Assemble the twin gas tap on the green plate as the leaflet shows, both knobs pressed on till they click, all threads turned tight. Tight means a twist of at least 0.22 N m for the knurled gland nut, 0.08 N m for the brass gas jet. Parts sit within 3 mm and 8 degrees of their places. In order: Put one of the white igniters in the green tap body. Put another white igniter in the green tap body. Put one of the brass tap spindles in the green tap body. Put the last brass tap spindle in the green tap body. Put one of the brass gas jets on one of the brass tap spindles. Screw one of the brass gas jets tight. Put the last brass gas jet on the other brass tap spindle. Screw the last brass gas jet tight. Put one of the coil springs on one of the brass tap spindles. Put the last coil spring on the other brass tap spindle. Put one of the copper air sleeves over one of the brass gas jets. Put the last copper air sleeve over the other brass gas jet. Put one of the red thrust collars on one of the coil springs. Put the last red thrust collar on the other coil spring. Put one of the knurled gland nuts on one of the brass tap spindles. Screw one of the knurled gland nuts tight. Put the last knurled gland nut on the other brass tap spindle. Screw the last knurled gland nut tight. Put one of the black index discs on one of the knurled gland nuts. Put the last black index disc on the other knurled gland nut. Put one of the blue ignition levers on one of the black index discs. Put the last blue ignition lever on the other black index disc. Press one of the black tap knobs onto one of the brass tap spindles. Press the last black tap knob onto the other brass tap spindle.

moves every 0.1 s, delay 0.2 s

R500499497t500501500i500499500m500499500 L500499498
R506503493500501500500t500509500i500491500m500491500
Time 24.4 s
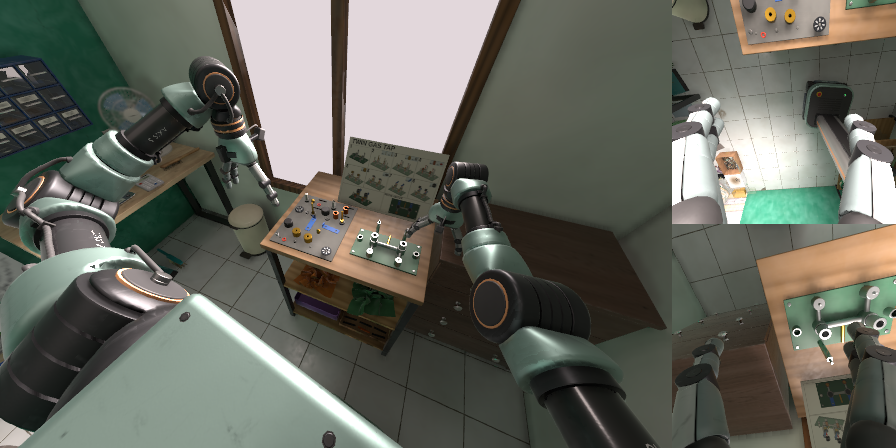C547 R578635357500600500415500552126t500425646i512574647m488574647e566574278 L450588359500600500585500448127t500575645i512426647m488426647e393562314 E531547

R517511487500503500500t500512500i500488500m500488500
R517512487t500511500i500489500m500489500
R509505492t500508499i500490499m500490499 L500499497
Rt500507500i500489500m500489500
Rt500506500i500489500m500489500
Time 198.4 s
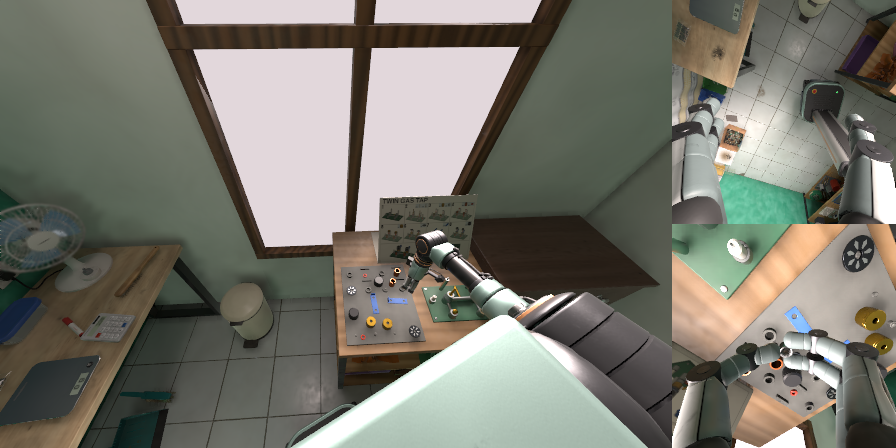C546 R576690353495600495434493425002t500488629i512508631m488507631e603612283 L365584255500600502590499543127t500575645i512426647m488426647e371560182 E474546

R555491493500528501500
R548495494500523501500
R535498495500515500500
R524500496500509500500
R512500497
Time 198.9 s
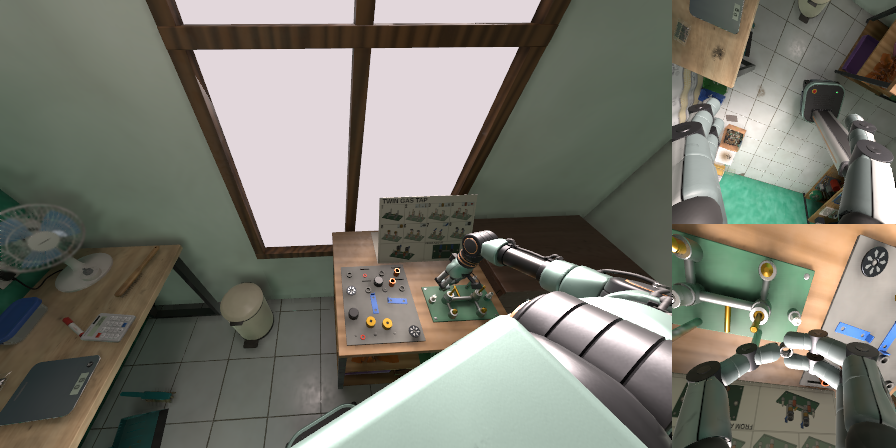C546 R605684350493600498405493470002t500488629i512508631m488507631e623586283 L364584255500600502590499543127t500575645i512426647m488426647e371560183 E474546

R504500498
hold
hold
hold
hold
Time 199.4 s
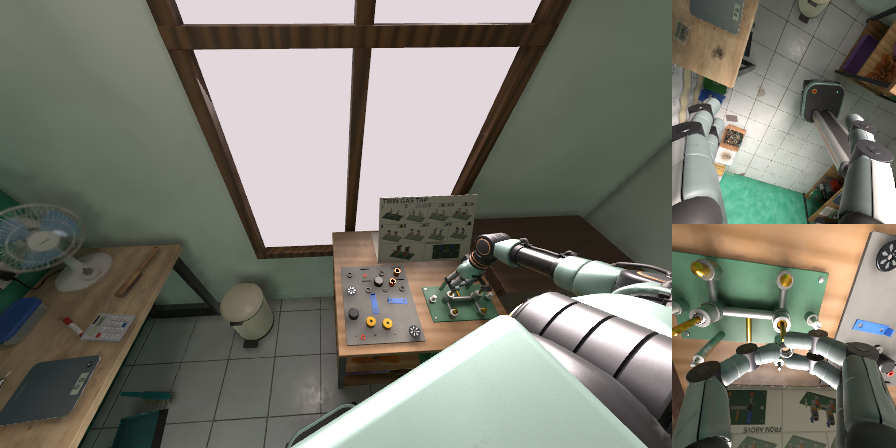C546 R612684349493600499403493478002t500488629i512508631m488507631e625582284 L365584255500600502590499543127t500575645i512426647m488426647e371560182 E474546

hold
R499499498
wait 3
R501502499499500499500
R501504499
R500505499
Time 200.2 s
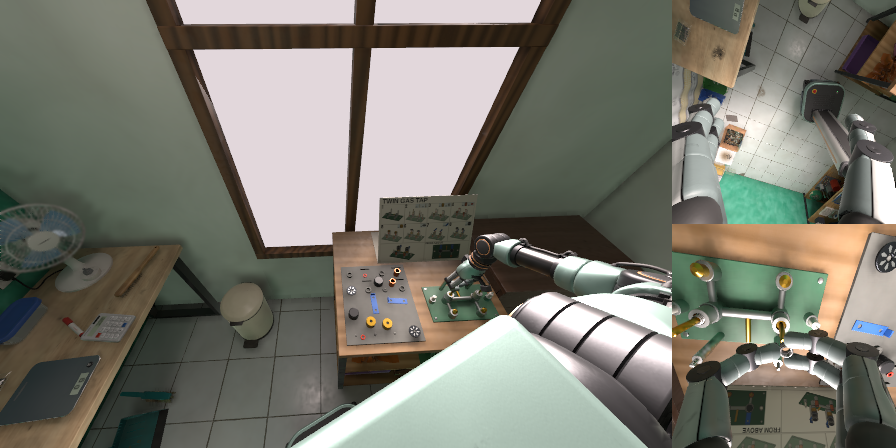C546 R612684349493600499403493478002t500488629i512508631m488507631e625582284 L365584255500600502590499543127t500575645i512426647m488426647e371560182 E474546

R501504499
R501504498
R500504499
hold
hold
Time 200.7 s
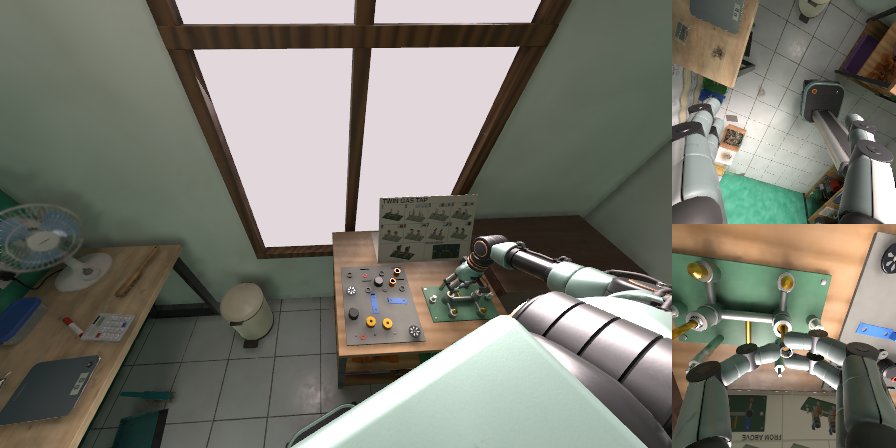C546 R612687348494600498403493478002t500488629i512508631m488507631e623587282 L365584255500600502590499543127t500575645i512426647m488426647e371560182 E474546

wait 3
R501499499
hold
R501499499
hold
hold
R500506499
R501513499
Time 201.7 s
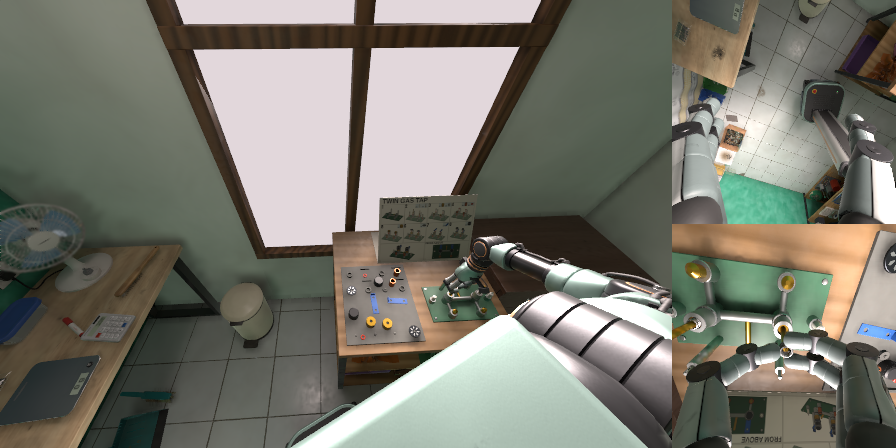C546 R612688348494600498403493478002t500488629i512508631m488507631e623588282 L365584255500600502590499543127t500575645i512426647m488426647e371560182 E474546

R500518499500501500500
R500519500
R499516499
R499509499
R500504499
